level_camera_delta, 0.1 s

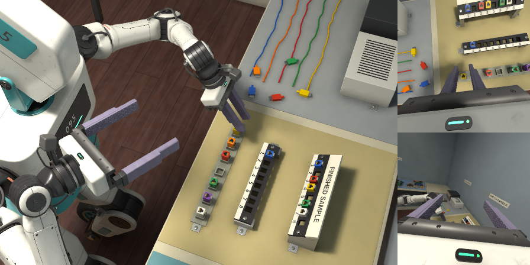R -110 856 594, 79 7 61, 62 -14 -77, 128. L 96 1241 871, 46 87 -18, -37 0 -93, 33. Camera 1329, -2 83 56, 100 2 0

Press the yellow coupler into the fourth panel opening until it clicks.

R500500500500500500500 L488508511500500501500
